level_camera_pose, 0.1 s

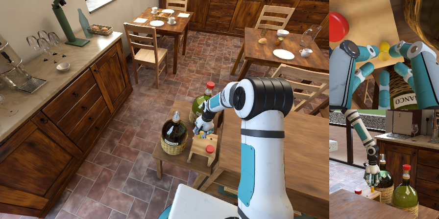R 238 826 496, 0 100 0, 1 0 100, 36, tips 0 -26 147, 25 -8 147, 15 21 147, -15 21 147, -25 -8 147. Camera 1041, 0 77 64, 100 0 0
R560706374500600500501500600036t500500500i500500500m500500500r500500500l500500500

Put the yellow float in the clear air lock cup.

R559708374500600500501500600036
